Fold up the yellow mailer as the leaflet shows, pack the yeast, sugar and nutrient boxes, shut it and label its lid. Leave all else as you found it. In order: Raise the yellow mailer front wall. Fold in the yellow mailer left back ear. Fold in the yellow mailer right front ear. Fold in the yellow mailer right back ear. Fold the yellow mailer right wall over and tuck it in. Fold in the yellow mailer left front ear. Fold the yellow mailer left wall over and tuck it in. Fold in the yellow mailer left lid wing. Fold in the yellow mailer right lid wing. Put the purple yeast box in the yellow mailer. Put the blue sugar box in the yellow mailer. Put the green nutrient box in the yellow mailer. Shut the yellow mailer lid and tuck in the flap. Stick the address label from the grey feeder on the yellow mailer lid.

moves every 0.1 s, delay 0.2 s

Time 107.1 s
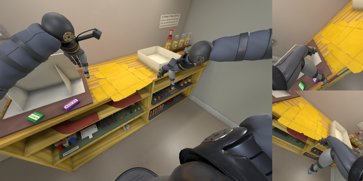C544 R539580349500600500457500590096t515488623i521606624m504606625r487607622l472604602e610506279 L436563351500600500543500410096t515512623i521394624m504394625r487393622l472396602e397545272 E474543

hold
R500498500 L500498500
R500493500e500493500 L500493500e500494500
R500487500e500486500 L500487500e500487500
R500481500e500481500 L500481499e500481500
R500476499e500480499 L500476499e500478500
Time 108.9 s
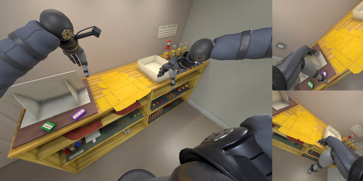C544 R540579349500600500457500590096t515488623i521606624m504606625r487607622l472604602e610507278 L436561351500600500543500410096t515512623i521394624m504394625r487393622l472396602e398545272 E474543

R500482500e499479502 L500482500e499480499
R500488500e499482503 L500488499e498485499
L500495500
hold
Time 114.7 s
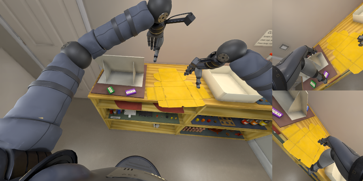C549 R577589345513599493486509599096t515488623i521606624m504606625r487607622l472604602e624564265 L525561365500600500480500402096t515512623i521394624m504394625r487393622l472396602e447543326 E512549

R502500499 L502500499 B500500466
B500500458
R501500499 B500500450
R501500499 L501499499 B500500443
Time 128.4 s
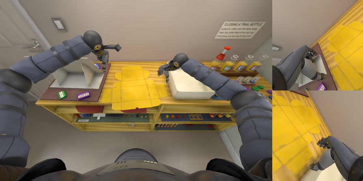C552 R549626375515599497458509590078t515501624i521594626m504593625r488594622l473595607e604578293 L450600372486599497497497400053t515500624i515407625m506457574r490460566l479461560e393560299 E500552

R497528512500498500500 L488561493498510500500
R498521509 L489561493498509500500
R499510504 L489561493498509499500
L491545495498507499500e496513491
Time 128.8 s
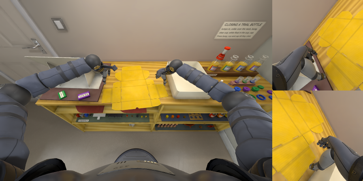C552 R549636379515599497456509589078t515501624i521594626m504593625r488594622l473595607e601582295 L446623369486599496485494401053t515500624i515407625m506457574r490460566l479461560e389568294 E500552

L496520497
hold
hold
L500500500
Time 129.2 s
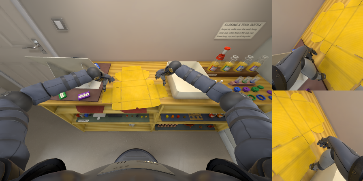C552 R549638380515599497456509589078t515501624i521594626m504593625r488594622l473595607e599583295 L443638368486599494477491403053t515500624i515407625m506457574r490460566l479461560e388575290 E500552

hold
hold
hold
hold
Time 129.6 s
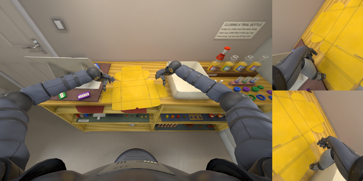C552 R549638380515599497456509589078t515501624i521594626m504593625r488594622l473595607e599583295 L443638368486599494477491403053t515500624i515407625m506457574r490460566l479461560e388575290 E500552

R499517499 L499517499
R498532499500499500500 L498532498
R498533499 L499533498
R500522498501500500500 L501522498
R503511483501502500500 L506511490501502500500
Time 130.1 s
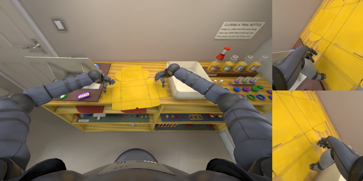C552 R548645380515599497455509589078t515501624i521594626m504593625r488594622l473595607e598586295 L443645367486599494477491403053t515500624i515407625m506457574r490460566l479461560e388578290 E500552

R507503468500504500500 L510503481501503500500
R507499463500504500500 L508499478500504500500i501500500
R505500465500504500500i500499500e522499481 L504499481499504500500
R502501467500504500500 L502500484500505500500
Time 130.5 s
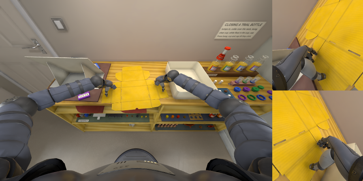C552 R550651371515599497459509591078t515501624i521594625m504593625r488594622l473595607e604589287 L445651362486599495474492404053t515500624i514406625m506457574r490460566l479461560e387581287 E500552

R501501470499504500500i500498500 L501501485500504500500
R501500481499503500500 L501501490500503500500
R501500493
Li500502500
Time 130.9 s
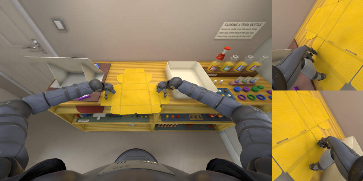C552 R551650358515599497464508593078t515501624i521595625m504593625r488594622l473595607e610589281 L446651355486599496468492405054t515500624i515405625m506457574r490460566l479461560e385580284 E500552

Ri500498500
L500500500i500502501
Li500502501
hold
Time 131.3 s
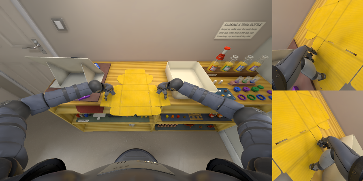C552 R551650357514599497464508593077t515501624i521593625m504593625r488594622l473595607e610589281 L446651355486599497468492406053t515500624i515406625m506457574r490460566l479461560e384580284 E500552

R501501499i501499500
hold
Li501502500
hold
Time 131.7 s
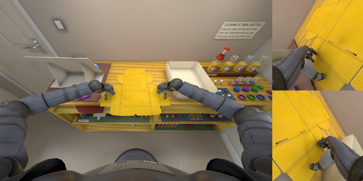C552 R551651357514599497464508593078t515501624i521593625m504593625r488594622l473595607e610589281 L446651355486599497468492406053t515500624i515406626m506457574r490460566l479461560e384580284 E500552

Ri500498501
R500501497 L500500497i501502500
R500501493 L500500492
R499492494500499500500t500492500i500506500m500508500r500508500l499506497 L501492492t500495498i500501500e496494499
R497478500500497500500t500491500i500504501m500509500l499507497 L504478497501499499500t501489492e496489502
R488473505501491500500i500506500r500507500 L515475492504498498500t501486483
